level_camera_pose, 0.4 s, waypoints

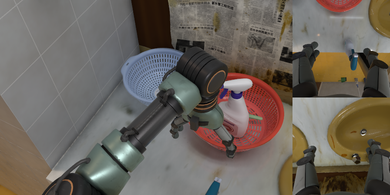R 698 769 207, 0 100 0, -87 0 50, 126, tips 0 -75 146, 12 74 147, -12 74 147. L 51 691 432, 2 100 2, 85 -1 -53, 116, tips 0 67 146, 12 -66 147, -12 -66 147. Camera 982, -9 77 64, 99 11 0
R674692302500600500413500550126t500500500i500500500m500500500 L513673358502600502585499447116t500500500i500500500m500500500

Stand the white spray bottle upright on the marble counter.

R675692302500600500413500550126 L518671370517598509573494432089t500488500i500517500m500517500
